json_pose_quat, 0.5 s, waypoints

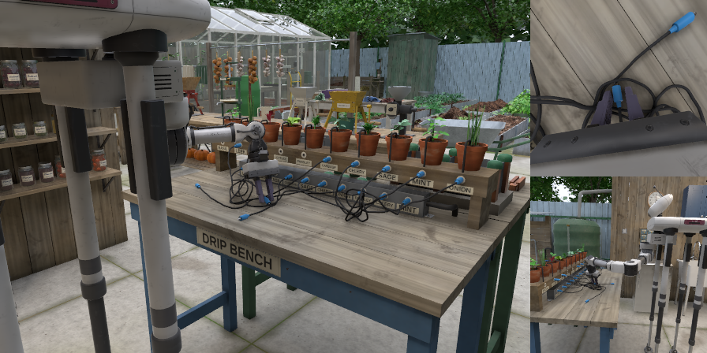R 673 76 21, -13 -34 -93, -93 37 0, 23. Base. Camera -272 -782 438, 71 65 -26, 67 -74 -1
{"arm": {"position": [0.673, 0.076, 0.021], "rotation": [0.153, 0.550, -0.814, 0.106], "gripper": 0.023}, "base": [0.000, 0.000, 0.000]}

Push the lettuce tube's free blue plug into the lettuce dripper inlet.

{"arm": {"position": [0.676, 0.082, 0.021], "gripper": 0.000}}
